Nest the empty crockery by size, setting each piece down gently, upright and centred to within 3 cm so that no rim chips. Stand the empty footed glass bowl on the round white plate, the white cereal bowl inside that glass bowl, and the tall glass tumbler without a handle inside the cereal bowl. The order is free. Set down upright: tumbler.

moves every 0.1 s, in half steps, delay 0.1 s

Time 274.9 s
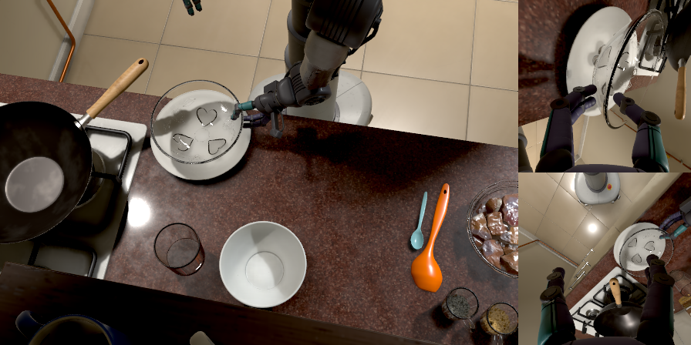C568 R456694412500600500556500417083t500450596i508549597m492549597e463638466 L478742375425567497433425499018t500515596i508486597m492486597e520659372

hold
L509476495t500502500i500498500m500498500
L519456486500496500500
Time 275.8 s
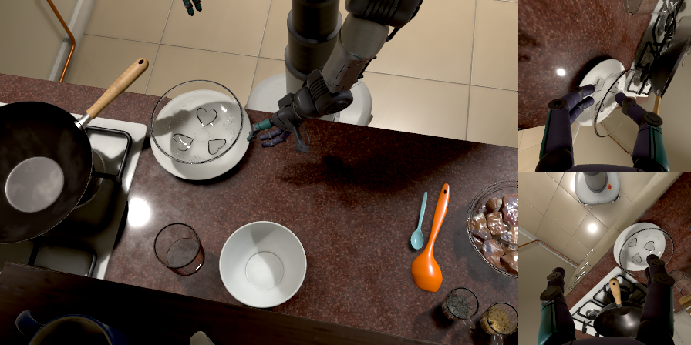C568 R456694412500600500556500417083t500450596i508549597m492549597e463638466 L488733358430569482433428482022t500517596i508484597m492484597e533650373

L527494436502466493500
L527494436503466495500
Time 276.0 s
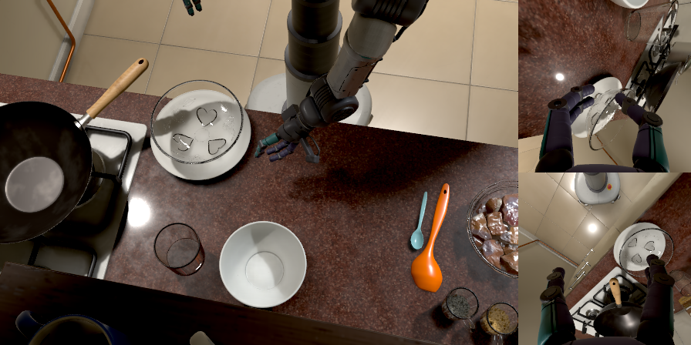C568 R456694412500600500556500417083t500450596i508549597m492549597e463638466 L491733351435571474434430473022t500517596i508484597m492484597e534650373

L529494435503466495500
L531494433503466495500
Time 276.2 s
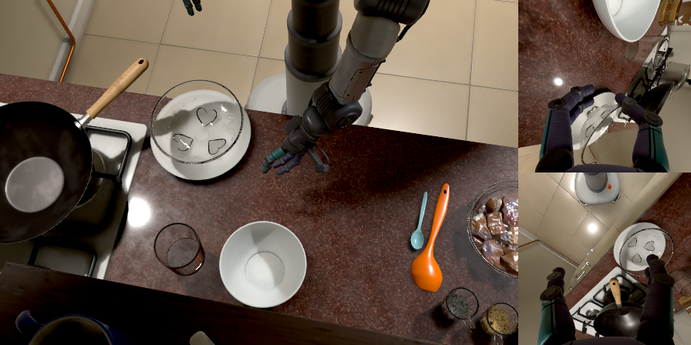C568 R456694412500600500556500417083t500450596i508549597m492549597e463638466 L494732344440573467437431464022t500517596i508484597m492484597e535650373

L530494429503468495500
L530494429503472495500
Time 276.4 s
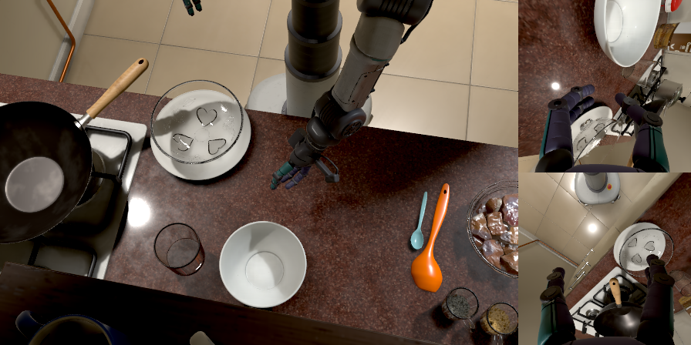C568 R456694412500600500556500417083t500450596i508549597m492549597e463638466 L498731336446574460441433455022t500517596i508484597m492484597e536650373

L527496440501478496500
L520496455499486498500
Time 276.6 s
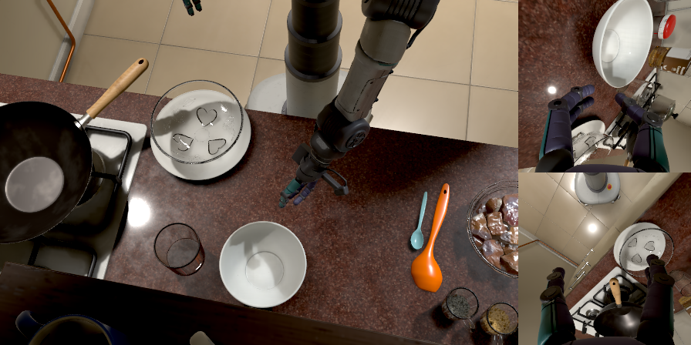C568 R456694412500600500556500417083t500450596i508549597m492549597e463638466 L501731328452576456445435448022t500517596i508484597m492484597e538651372

L512498476499494498500
hold
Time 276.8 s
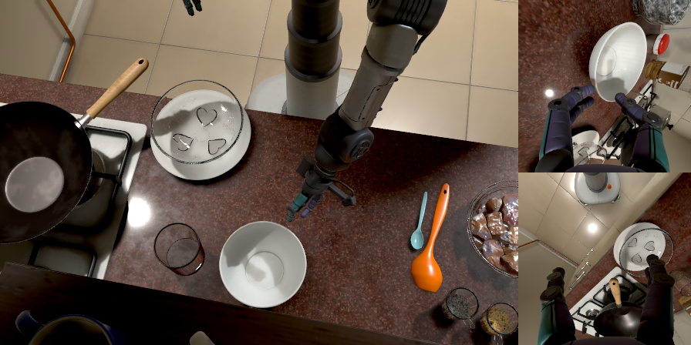C568 R456694412500600500556500417083t500450596i508549597m492549597e463638466 L504731323455576453448435445022t500517596i508484597m492484597e540653371

hold
hold
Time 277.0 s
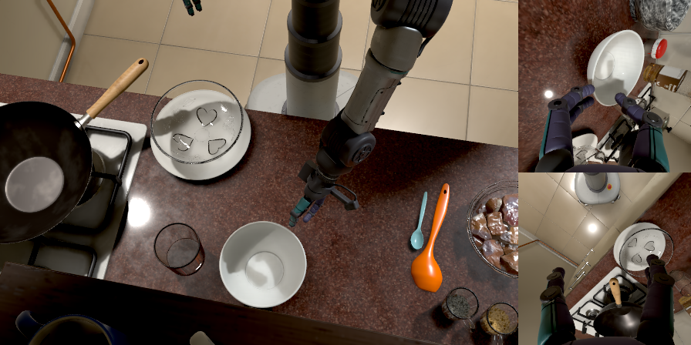C568 R456694412500600500556500417083t500450596i508549597m492549597e463638466 L504731322456576453448435445022t500517596i508484597m492484597e541654371

hold
L495520497
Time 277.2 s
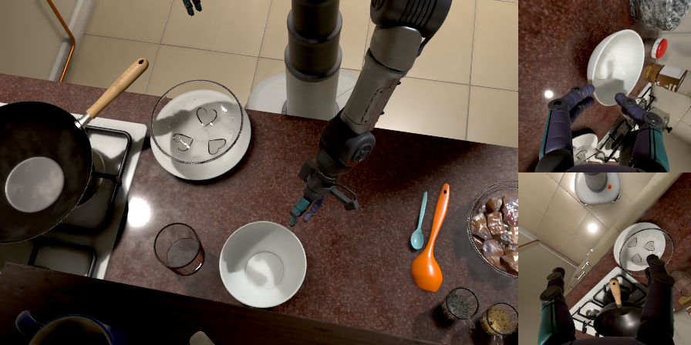C568 R456694412500600500556500417083t500450596i508549597m492549597e463638466 L504731322456576453448435445022t500517596i508484597m492484597e541654371

L492542494
L489552491
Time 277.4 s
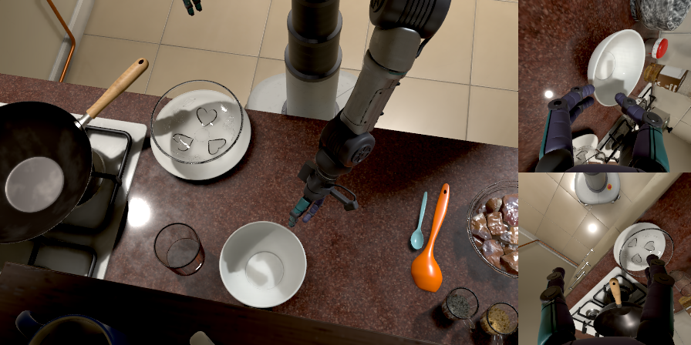C568 R456694412500600500556500417083t500450596i508549597m492549597e463638466 L504732322456576453447435445022t500517596i508484597m492484597e540655370

L488552489
L489540491
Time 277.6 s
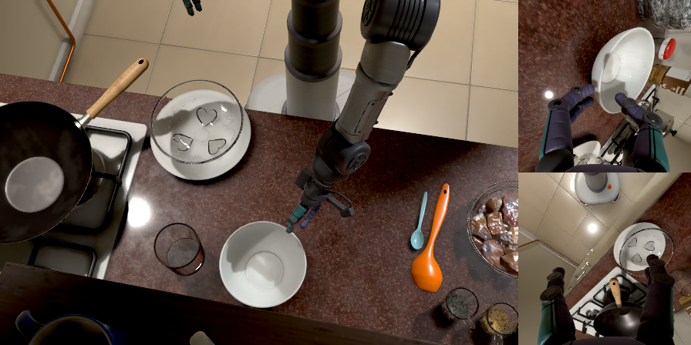C568 R456694412500600500556500417083t500450596i508549597m492549597e463638466 L502738321456576453447435445022t500517596i508484597m492484597e537659368

L491528492
L496514495
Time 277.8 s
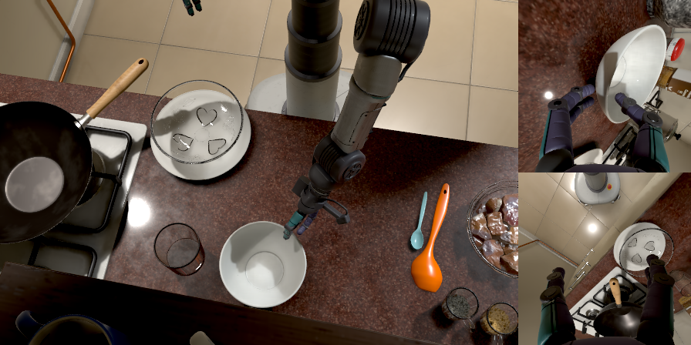C568 R456694412500600500556500417083t500450596i508549597m492549597e463638466 L501743320456576453448435445022t500517596i508484597m492484597e535664367

hold
hold
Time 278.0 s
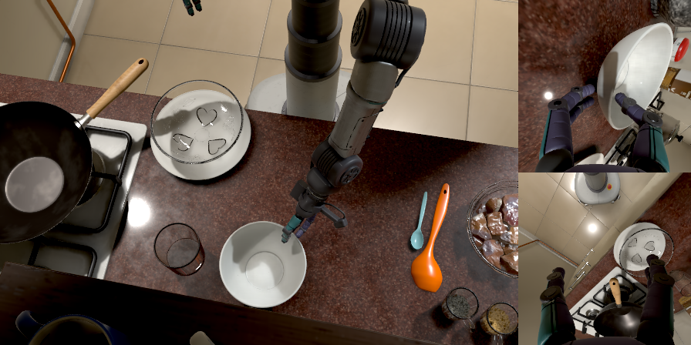C568 R456694412500600500556500417083t500450596i508549597m492549597e463638466 L501745319456576453447435445022t500517596i508484597m492484597e535666366

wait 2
Lt500497500i500504500m500503500
Lt500495500i500505500m500505500
Li500505500
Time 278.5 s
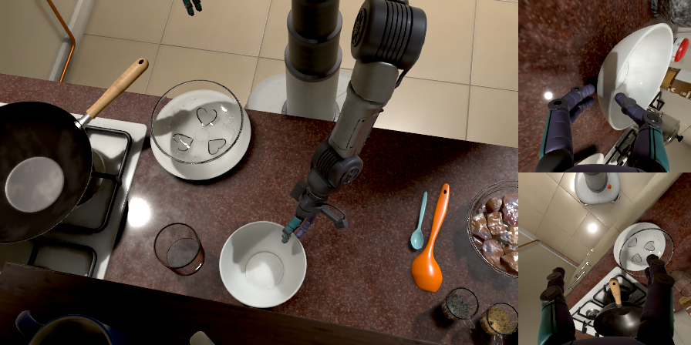C568 R456694412500600500556500417083t500450596i508549597m492549597e463638466 L501745319456576453447435445021t500517596i508484597m492484597e535666367

Lt500495500i500505500m500505500
Lt500496500i500505500m500505500
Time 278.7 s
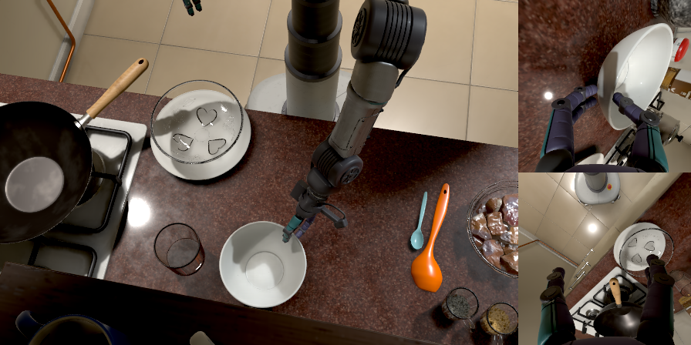C568 R456694412500600500556500417083t500450596i508549597m492549597e463638466 L501745319456576453447435445014t500513596i508488597m492487597e535666367

Lt500496500i500501500m500505500
Lt500495500m500505500
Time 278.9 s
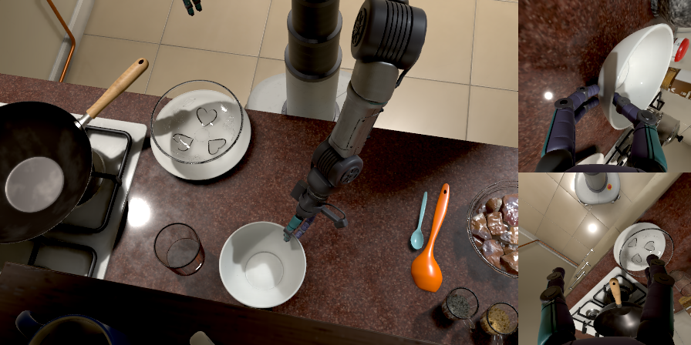C568 R456694412500600500556500417083t500450596i508549597m492549597e463638466 L501745319456576453447435445009t500510596i508490597m492491597e535666367

Lt500501500m500506500
Lt500499499i500502499m500503499
Lt500484492i500513495m500513494
Lt500471479i500523487m500522486
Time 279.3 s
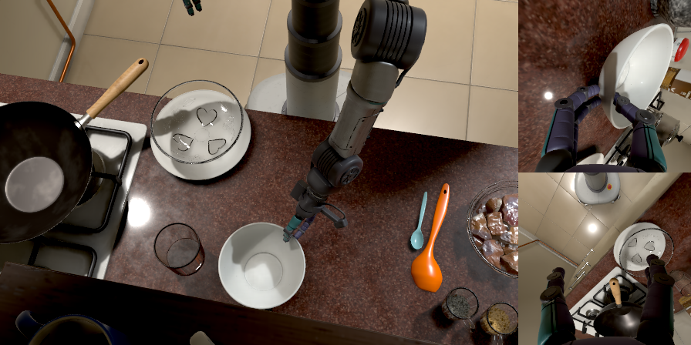C568 R456694412500600500556500417083t500450596i508549597m492549597e463638466 L501745319456576453447435445009t500511597i508490597m492492598e535666367

Lt500466468i500527481m500528479
L500496500t500469470i500521485m500530477
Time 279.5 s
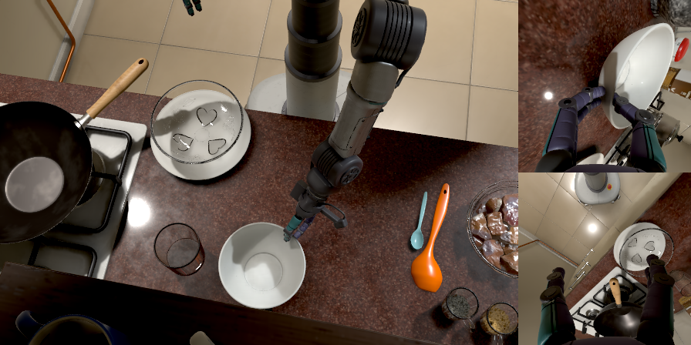C568 R456694412500600500556500417083t500450596i508549597m492549597e463638466 L501745319456576453447435445002t500508596i508498594m492491598e535666367

L500490500t500469470m500531476
L500480500i500522484
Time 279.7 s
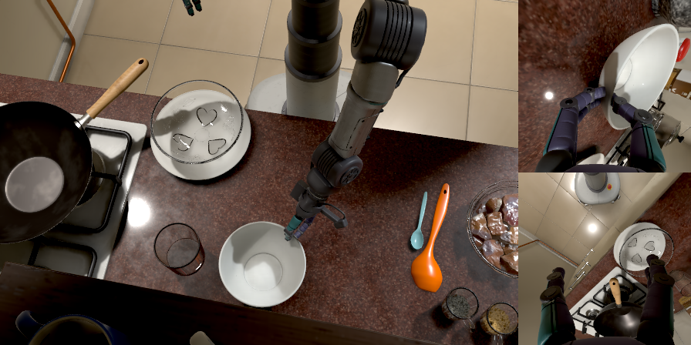C568 R456694412500600500556500417083t500450596i508549597m492549597e463638466 L501745319456577453447436444001t500507595i508498594m492491598e535666367

L501470502i500524482m500523484
L501462502
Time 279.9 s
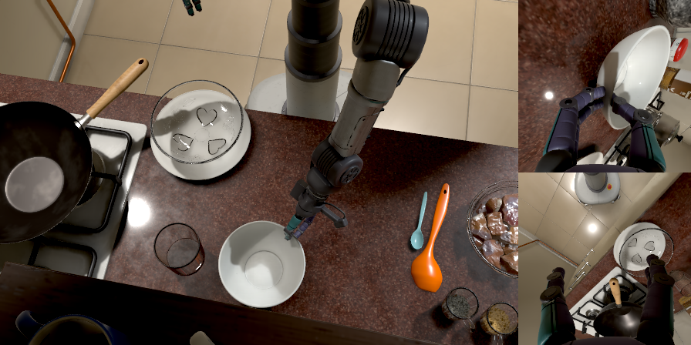C568 R456694412500600500556500417083t500450596i508549597m492549597e463638466 L501743319456577453447436444000t500507595i508497594m492497595e536665367

L500452500
L500448500
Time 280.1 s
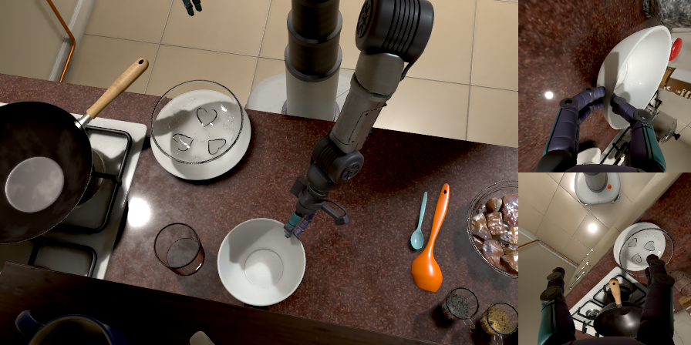C568 R456694412500600500556500417083t500450596i508549597m492549597e463638466 L501739319456577453447436444000t500507595i508497594m492497595e537662368

L500450500
L501464502m500522485
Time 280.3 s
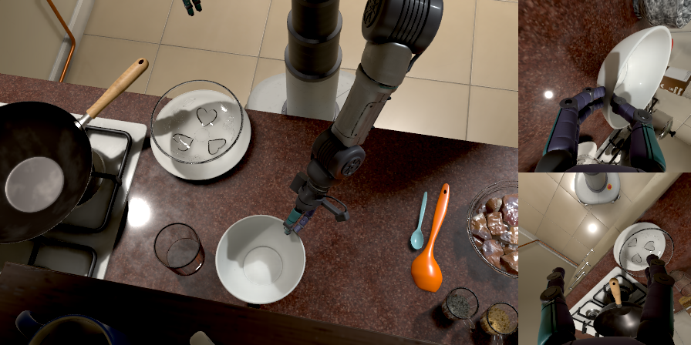C568 R456694412500600500556500417083t500450596i508549597m492549597e463638466 L501734319456577453447436444000t500506595i508497594m492497595e539658369

L500482500
L500494500
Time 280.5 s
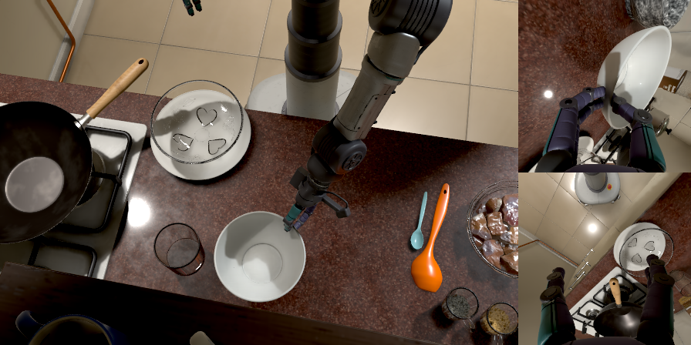C568 R456694412500600500556500417083t500450596i508549597m492549597e463638466 L501730319456577453447436444000t500506595i508497594m492497595e541656370

hold
hold
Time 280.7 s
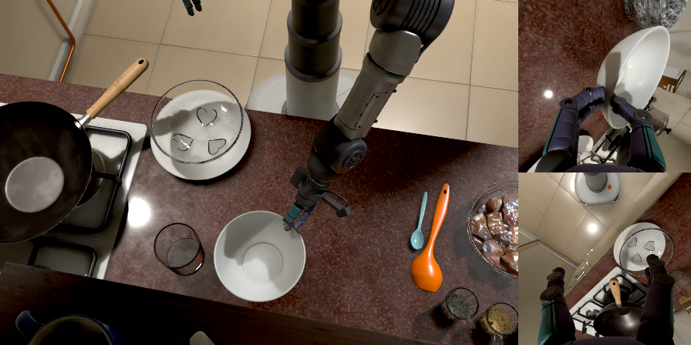C568 R456694412500600500556500417083t500450596i508549597m492549597e463638466 L501729319456577453447436444000t500506595i508497594m492497595e541656370

L498474507499502502500
L492454517499506502500
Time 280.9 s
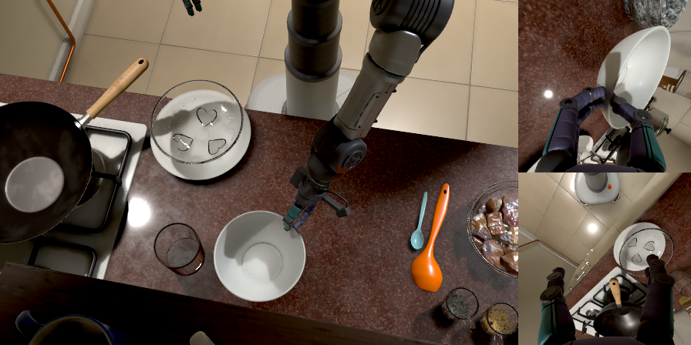C568 R456694412500600500556500417083t500450596i508549597m492549597e463638466 L501729319456577453447436444000t500507595i508497594m492497595e541656370

L479452543499516502500i500524481m500522486
L468460570501526502500
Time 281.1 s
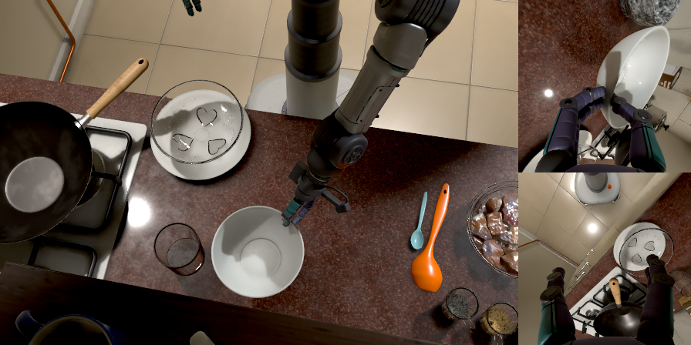C568 R456694412500600500556500417083t500450596i508549597m492549597e463638466 L500725321455577454446436445000t500506595i508497594m492497595e543653372

L462476584501534502500
L460490586501538502500
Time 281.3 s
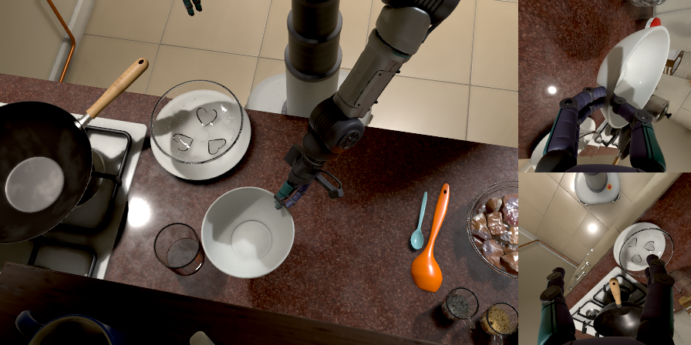C568 R456694412500600500556500417083t500450596i508549597m492549597e463638466 L496721328451577459442436450000t500507595i508497594m492497595e544648374

L462496584501538502500
L463498579501538502500
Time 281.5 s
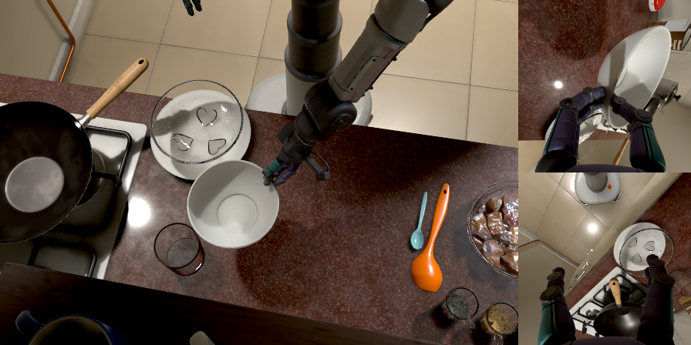C568 R456694412500600500556500417083t500450596i508549597m492549597e463638466 L492720338445577467435436459000t500507595i508497594m492497595e544646376

L463498579501538502500
L463498581501538502500
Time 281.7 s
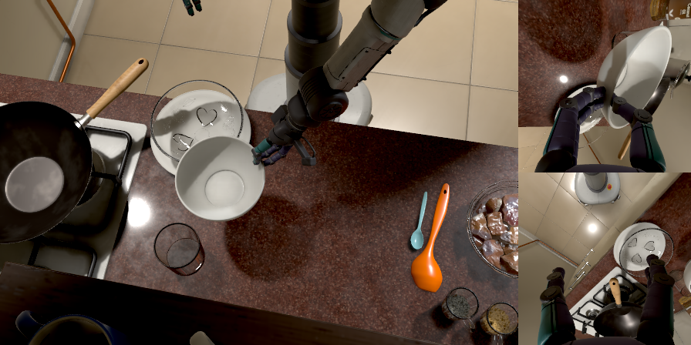C568 R456694412500600500556500417083t500450596i508549597m492549597e463638466 L488720346441577475430436468000t500507595i508497594m492497595e544645377

L460502586501538502500i500525480m500521487e480496502
L458510587501536504500e459496501
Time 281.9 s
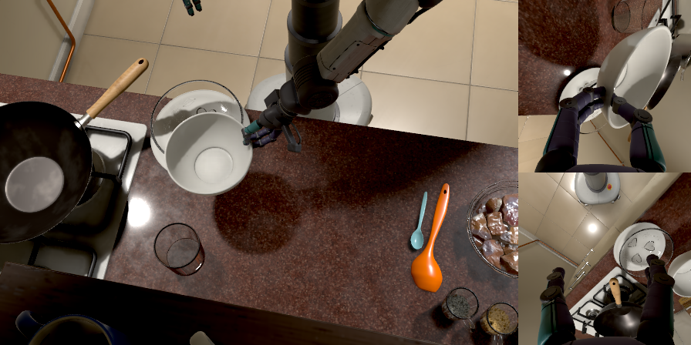C568 R456694412500600500556500417083t500450596i508549597m492549597e463638466 L484720355438577484426436478000t500507595i508497594m492497595e543644377

L464534577501530504500e426500503
L472556560502522499500e407514502
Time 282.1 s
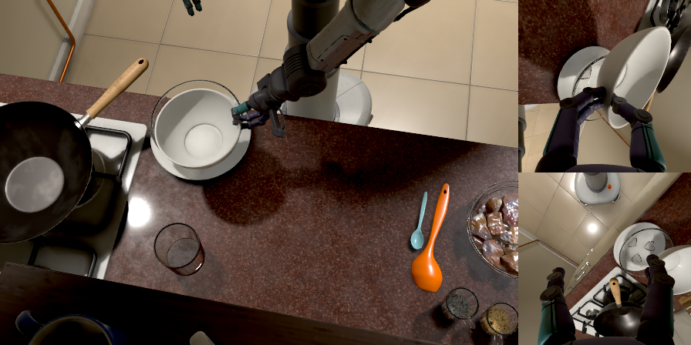C568 R456694412500600500556500417083t500450596i508549597m492549597e463638466 L479721365436576493424436488000t500507595i508497594m492497595e538643377

L483558536500512494500
L494546514501504487500
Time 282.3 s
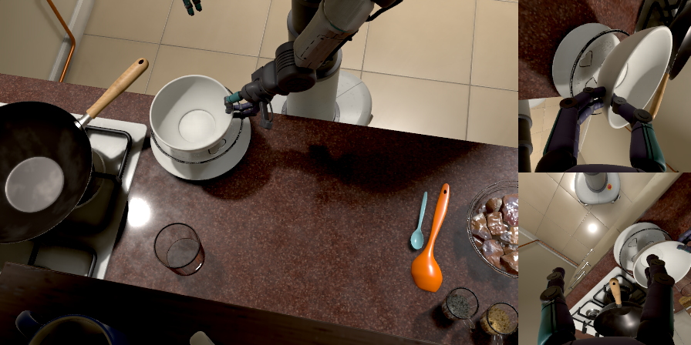C568 R456694412500600500556500417083t500450596i508549597m492549597e463638466 L476727372436577499423436494000t500507595i508497594m492497595e528645378

L499528504499500482500
L500516500499500482500
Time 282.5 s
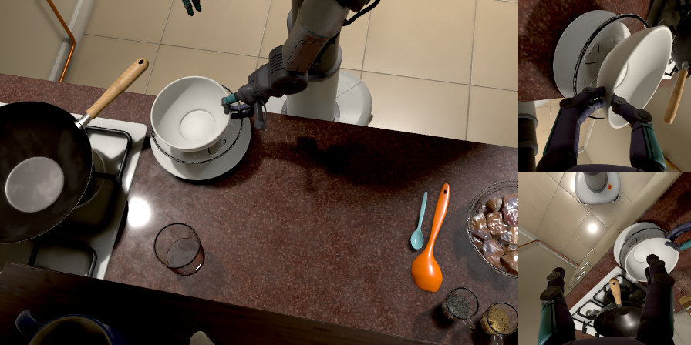C568 R456694412500600500556500417083t500450596i508549597m492549597e463638466 L475733374440580501420440496000t500507595i508497594m492497595e521647378

L500510500499500484500
L502508499500498485500
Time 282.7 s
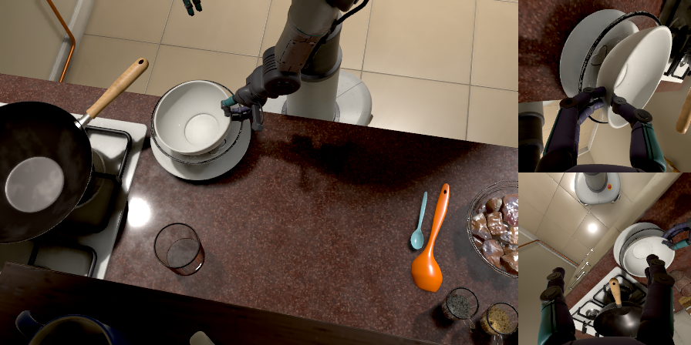C568 R456694412500600500556500417083t500450596i508549597m492549597e463638466 L475735374446584500416446496000t500507595i508497594m492497595e518647379

L500506500499500490500
L500504500500500494500
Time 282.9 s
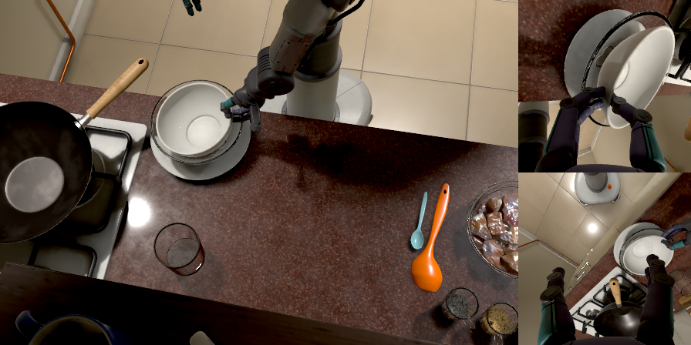C568 R456694412500600500556500417083t500450596i508549597m492549597e463638466 L475736374452588500413452496000t500506595i508497594m492497595e517647379

L500502500i500525479
hold
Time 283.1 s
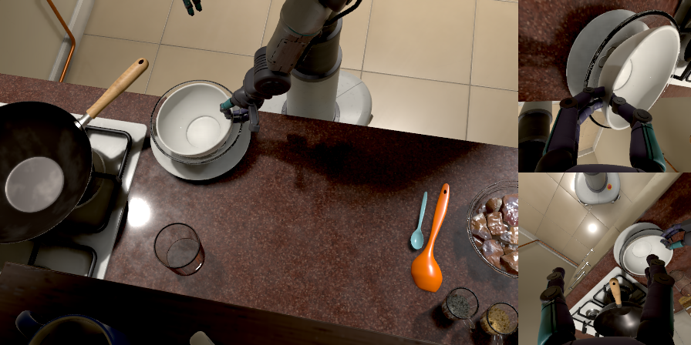C568 R456694412500600500556500417083t500450596i508549597m492549597e463638466 L475737374454589500411454496000t500506595i508497594m492497595e517648379

hold
L500502500500500500500t500475479i500521485m500516491
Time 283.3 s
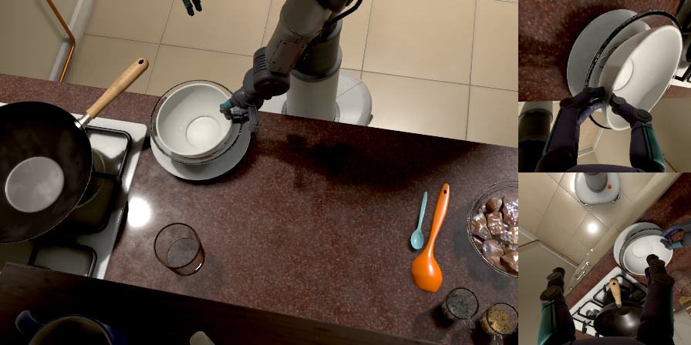C568 R456694412500600500556500417083t500450596i508549597m492549597e463638466 L475737374454589500411455496000t500506595i508497594m492497595e517648379

L500504500t500490495i500508496m500506498
Lt500501500i500499500m500499500
